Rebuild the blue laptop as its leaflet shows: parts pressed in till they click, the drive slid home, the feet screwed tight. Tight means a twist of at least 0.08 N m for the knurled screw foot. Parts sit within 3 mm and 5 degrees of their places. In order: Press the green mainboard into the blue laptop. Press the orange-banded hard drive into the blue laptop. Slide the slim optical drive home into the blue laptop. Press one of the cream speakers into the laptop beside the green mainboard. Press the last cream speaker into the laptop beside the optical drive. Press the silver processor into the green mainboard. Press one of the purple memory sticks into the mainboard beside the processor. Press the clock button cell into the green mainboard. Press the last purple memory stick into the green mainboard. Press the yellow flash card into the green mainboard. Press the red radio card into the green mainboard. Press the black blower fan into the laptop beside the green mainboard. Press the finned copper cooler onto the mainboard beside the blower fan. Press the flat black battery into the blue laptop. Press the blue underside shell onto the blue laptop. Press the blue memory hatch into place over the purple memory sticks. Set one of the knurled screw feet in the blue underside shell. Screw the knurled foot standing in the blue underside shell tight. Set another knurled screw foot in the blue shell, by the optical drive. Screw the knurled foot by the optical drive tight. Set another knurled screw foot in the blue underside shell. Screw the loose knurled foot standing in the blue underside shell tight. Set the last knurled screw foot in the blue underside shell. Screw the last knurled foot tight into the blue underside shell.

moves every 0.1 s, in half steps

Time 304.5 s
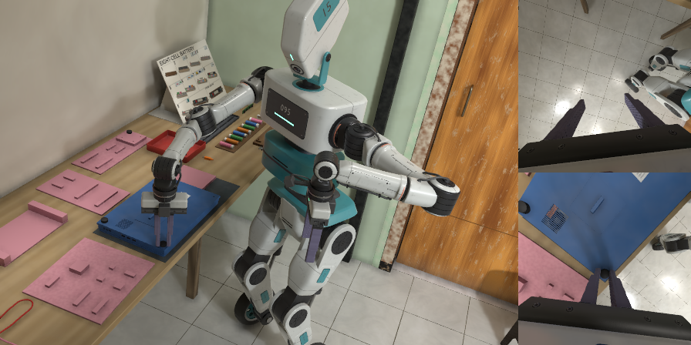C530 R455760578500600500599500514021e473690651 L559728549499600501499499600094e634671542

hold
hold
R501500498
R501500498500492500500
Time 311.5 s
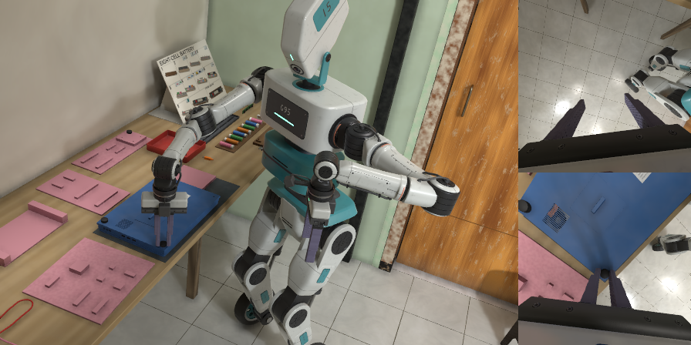C530 R455759578500600500599500515021e473690651 L559728549499600501499499600094e634671542

hold
R498500499500500500515
R500500500500500500508
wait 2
R500500500
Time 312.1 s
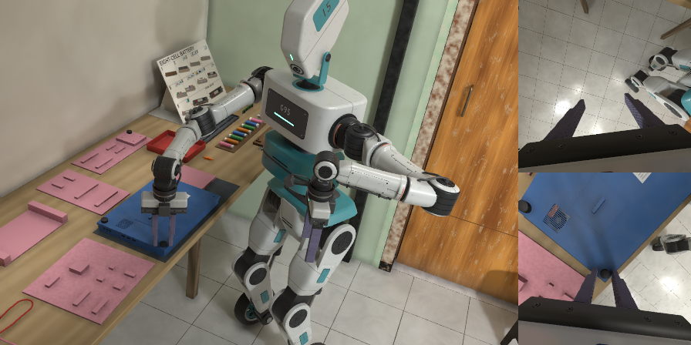C530 R455759578500600500599500515029e473690651 L559728549499600501499499600094e634671542

hold
R500500500500476500500
R500500500500432500500
R500500500500400500500
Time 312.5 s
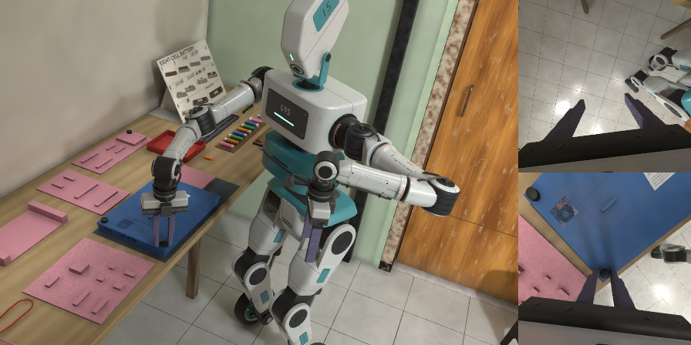C530 R455759578500600500593500538029e473690651 L559728549499600501499499600094e634671542

R500498500500392500500
R500500500500390500500
R500500500500390500500
R500500500500390500500
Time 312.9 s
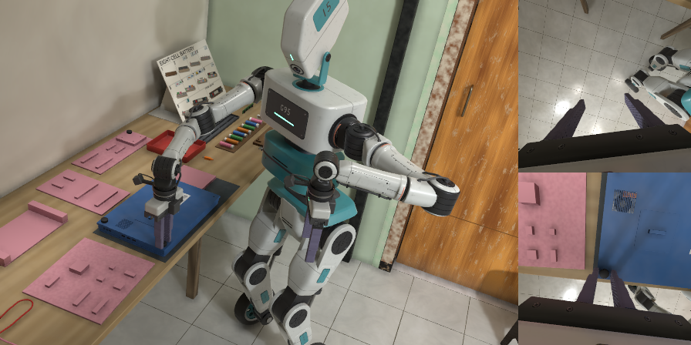C530 R455759578500600500535500594029e472688651 L559728549499600501499499600094e634671542

R500500500499390502500
R501500498498396499500
R500500500500406500500
R500500500500432500500
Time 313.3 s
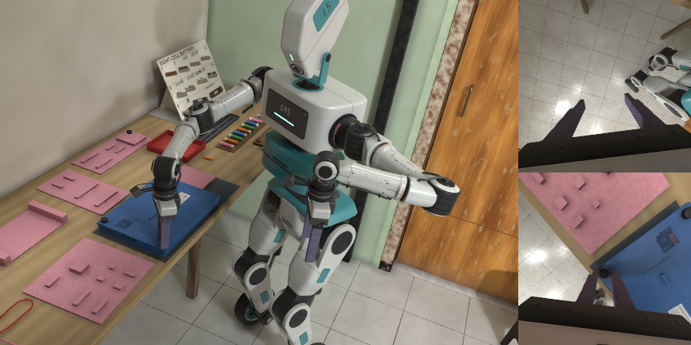C530 R455759578500600500459500591029e471688652 L559728549499600501499499600094e634671542

R500500500500468500500
hold
hold
R500500500500502500481
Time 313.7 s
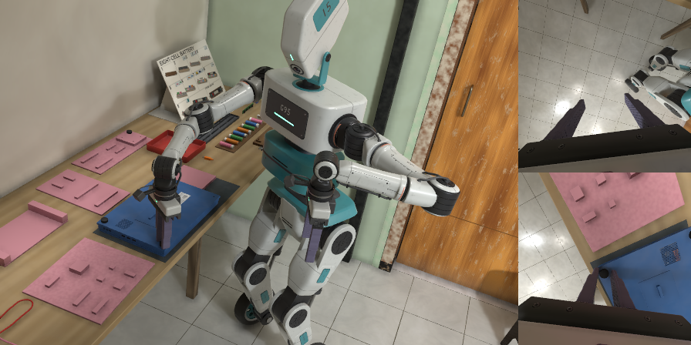C530 R455759578500600500446500584029e471687652 L559728549499600501499499600094e634671542

hold
hold
hold
R499500502500508500500
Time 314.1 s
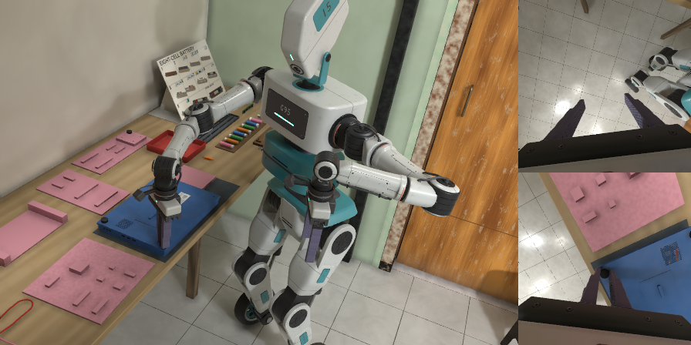C530 R455759578500600500447500585021e471687652 L559728549499600501499499600094e634671542

R499500502500544500500
R499500502500584500500
R498500499500602500500
R498500501500606500500
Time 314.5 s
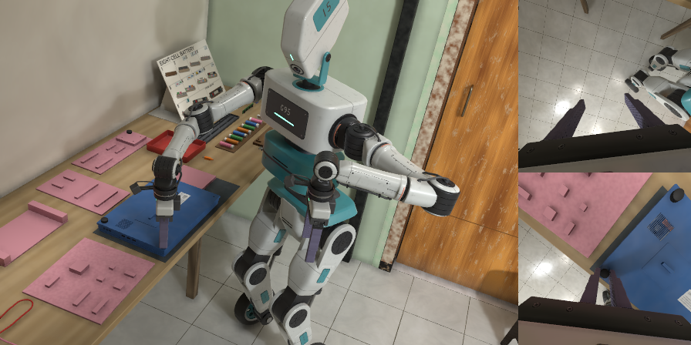C530 R455759578500600499496501600022e471688652 L559728549499600501499499600094e634671542

R499500502500608500500e505512497
R500500500500608500500
R502500501501606498500
R502500499501606498500
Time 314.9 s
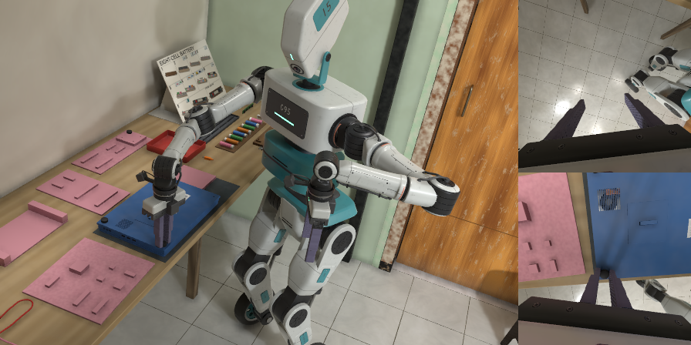C530 R455759578500600500569500573022e472690652 L559728549499600501499499600094e634671542

R500500500500608500500
R500500500500600500500
R500500500500562500500
R501500498500524500500
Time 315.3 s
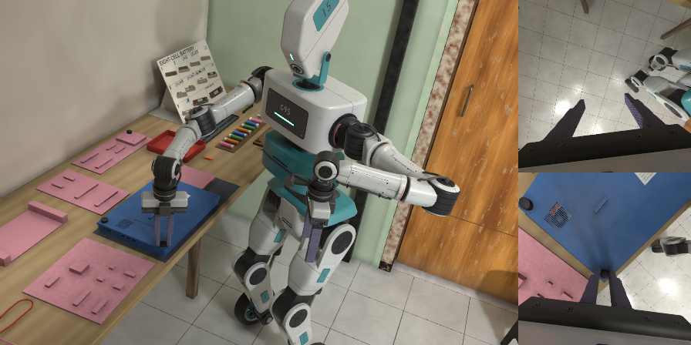C530 R455759578500600500599500516021e473690651 L559728549499600501499499600094e634671542

hold
hold
R498500499500500500515
R498500499500500500508
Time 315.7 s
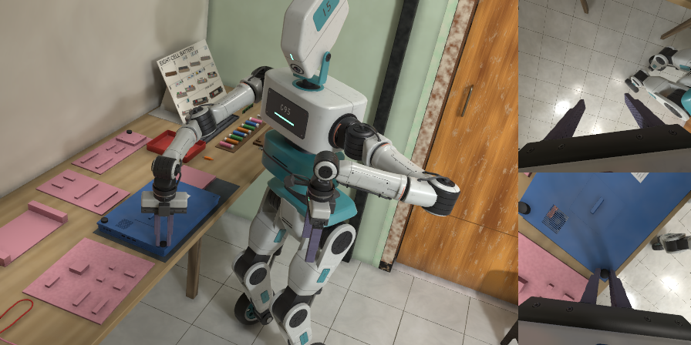C530 R455759578500600500599500513021e473690651 L559728549499600501499499600094e634671542

hold
hold
R500500500500492500500
R502500501500454500500
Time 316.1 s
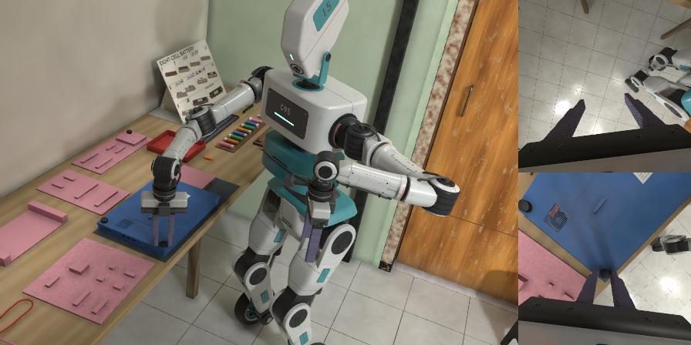C530 R455759578500600500598500520029e473690651 L559728549499600501499499600094e634671542

R500500500500412500500
R500500500500394500500
R500500500500392500500
R500500500500390500500
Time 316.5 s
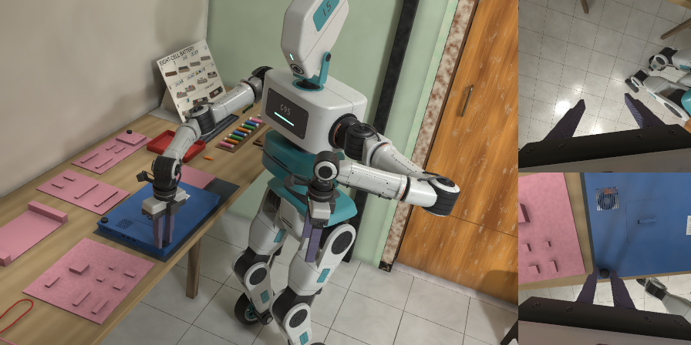C530 R455759578500600500555500584029e472689651 L559728549499600501499499600094e634671542

R500500500500390500500
R500500500500390500500
R500500500500392500500
R500500500498400499500
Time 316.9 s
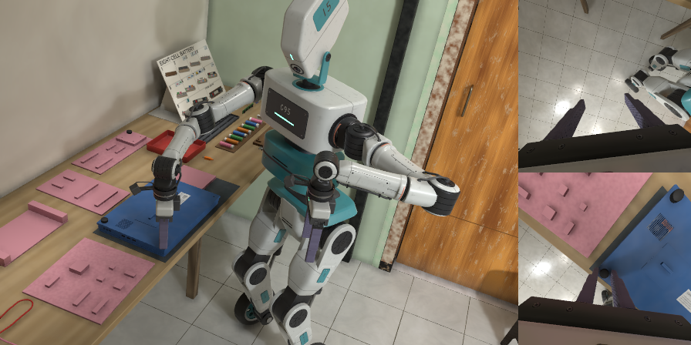C530 R455759578500600500476500597029e472688651 L559728549499600501499499600094e634671542

R500500500498414499500
R500500500500448500500
R501500498500482500500
hold
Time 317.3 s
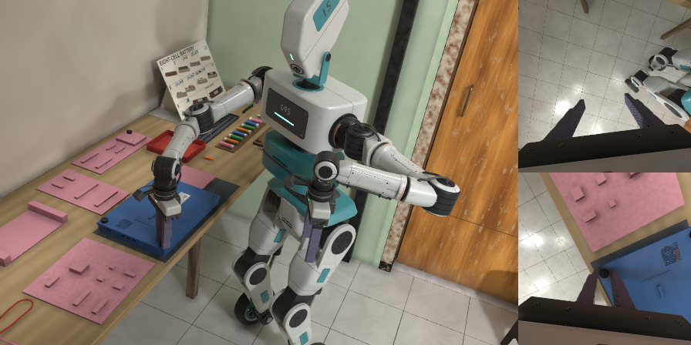C530 R455759578500600500446500584029e472687652 L559728549499600501499499600094e634671542

R500500500
R500500500500500500481
hold
hold
hold
